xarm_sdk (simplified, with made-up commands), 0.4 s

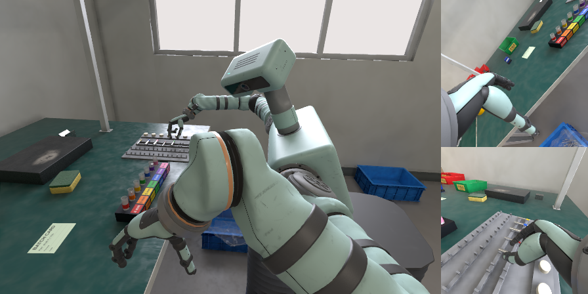R 624 -304 50, -6 64 -77, 100 9 0, 9, tips 12 24 105, 13 54 105, 6 36 62. L 355 433 194, 0 0 -100, -100 0 0, 81, tips 13 10 103, 18 -89 104, 3 -90 105. Base. Camera 224 648 494, 17 -88 -44, -98 -19 1
right.set_servo_cartesian([624.2, -304.2, 50.5, -179.6, -40.0, 95.2])
right.set_gripper_position(96)
right.move_thumb(12.3, 23.7, 104.8)
right.move_index(13.0, 54.3, 105.2)
right.move_middle(5.5, 36.4, 61.8)
left.set_servo_cartesian([355.0, 433.5, 193.9, 179.9, -0.1, -90.1])
left.set_gripper_position(850)
left.move_thumb(12.7, 10.3, 103.3)
left.move_index(17.8, -89.0, 104.3)
left.move_middle(3.4, -89.5, 105.3)
base.move(0.0, 0.0, 0.0)

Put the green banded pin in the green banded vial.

right.set_servo_cartesian([631.9, -332.2, 52.1, -179.6, -39.9, 95.1])
right.set_gripper_position(97)
right.move_thumb(12.5, 23.7, 104.9)
right.move_index(12.7, 53.8, 105.2)
right.move_middle(5.5, 36.4, 62.0)
left.set_servo_cartesian([355.2, 433.2, 194.0, 179.9, -0.1, -90.0])
